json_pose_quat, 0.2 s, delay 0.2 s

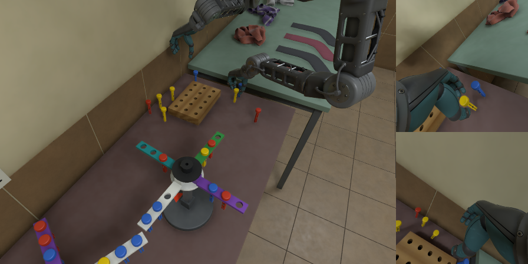R 282 -210 248, 0 0 -100, 57 -82 0, 60, tips 15 9 124, 21 84 125, 4 84 125, -12 85 122. L 70 -72 82, 0 0 -100, -12 99 0, 35, tips 15 -22 124, 24 -72 125, 7 -72 125, -10 -40 66. Base. Camera 669 667 797, -32 -59 -74, -89 46 2
{"right": {"position": [0.282, -0.210, 0.248], "rotation": [0.002, -0.954, -0.299, 0.000], "gripper": 0.060, "thumb": [0.015, 0.009, 0.124], "index": [0.021, 0.084, 0.125], "middle": [0.004, 0.084, 0.125], "ring": [-0.012, 0.085, 0.122]}, "left": {"position": [0.070, -0.072, 0.082], "rotation": [0.001, -0.062, 0.998, 0.000], "gripper": 0.035, "thumb": [0.015, -0.022, 0.124], "index": [0.024, -0.072, 0.125], "middle": [0.007, -0.072, 0.125], "ring": [-0.010, -0.040, 0.066]}, "base": [0.000, 0.000, 0.000]}

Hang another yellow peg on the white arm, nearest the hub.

{"right": {"middle": [0.004, 0.085, 0.125], "ring": [-0.013, 0.085, 0.122]}, "left": {"position": [0.070, -0.072, 0.081], "gripper": 0.017, "thumb": [0.015, -0.033, 0.124], "index": [0.024, -0.061, 0.125], "middle": [0.007, -0.061, 0.125]}}
